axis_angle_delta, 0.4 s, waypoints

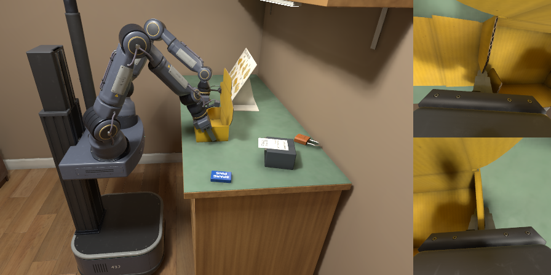R 506 -111 22, 45 0 -89, 0 -100 0, 9. L 474 103 21, -9 -16 -98, 2 -99 16, 0. Base. Camera 356 -1161 626, 10 86 -50, 99 -10 2

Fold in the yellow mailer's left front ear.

right position: 0.1 0.1 -0.6; rotation: 0.07 -0.98 0.17 1.2; gripper: 0.7
left position: -2.6 -3.6 -0.1; rotation: 0.80 0.60 -0.05 9.2; gripper: 0.0
base: 0.0 0.0 0.0
